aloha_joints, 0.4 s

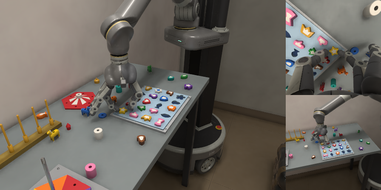R joints -35 56 -3 64 -17 71 33, 646 389 840, 0 0 -100, 93 -36 0, 29, tips 0 -28 176, 30 111 167, 0 25 178, -30 113 167. Torso joints 705. Base. Camera 910 1042 1278, -41 -77 -49, -88 48 -2
[-0.608, 0.973, -0.045, 1.112, -0.299, 1.245, 0.581, 0.19, 0.000, -0.028, 0.176, 0.030, 0.111, 0.167, 0.000, 0.025, 0.178, -0.030, 0.113, 0.167, 0.705, 0.000, 0.000, 0.000]

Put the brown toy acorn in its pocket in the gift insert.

[-0.626, 0.932, -0.027, 1.115, -0.301, 1.265, 0.556, 0.27, 0.000, -0.033, 0.176, 0.030, 0.123, 0.158, 0.000, 0.031, 0.178, -0.030, 0.121, 0.160, 0.704, 0.000, 0.000, 0.000]
